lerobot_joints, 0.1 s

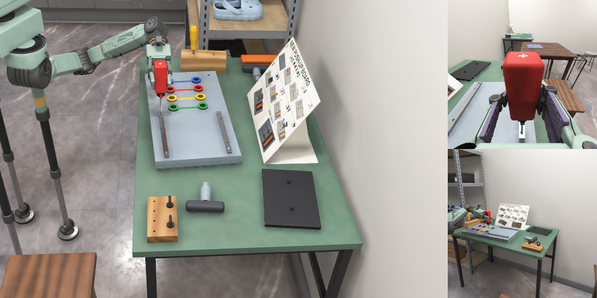R joints -105 63 62 110 49 80 49, 601 204 208, 52 -79 -31, -83 -55 1, 41. Torso joints 605. Base. Camera 1366 -1123 1197, -28 71 -64, 91 41 6
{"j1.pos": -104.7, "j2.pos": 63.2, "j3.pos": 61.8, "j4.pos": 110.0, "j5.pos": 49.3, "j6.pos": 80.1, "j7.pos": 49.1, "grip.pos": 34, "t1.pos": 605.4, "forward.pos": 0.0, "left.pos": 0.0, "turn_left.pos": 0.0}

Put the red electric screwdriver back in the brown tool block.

{"j1.pos": -104.8, "j2.pos": 63.8, "j3.pos": 61.2, "j4.pos": 110.6, "j5.pos": 49.3, "j6.pos": 79.2, "j7.pos": 47.8, "grip.pos": 27, "t1.pos": 605.6, "forward.pos": 0.2, "left.pos": 0.0, "turn_left.pos": 0.0}
